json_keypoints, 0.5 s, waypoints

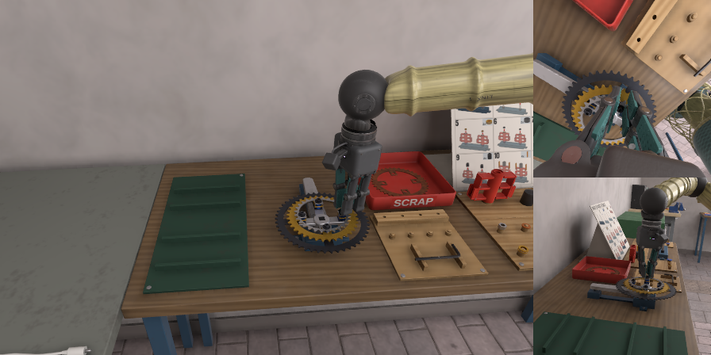R 672 -84 96, 0 0 -100, -99 -14 0, 15. Camera 119 229 558, 81 -20 -55, -25 -97 -2
{"arm": {"points": [671.3, -84.8, 215.9, 688.8, -82.0, 96.0, 654.4, -87.0, 95.9]}}

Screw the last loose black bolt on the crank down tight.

{"arm": {"points": [681.4, -75.1, 215.1, 688.6, -58.6, 95.2, 675.7, -90.8, 95.0]}}
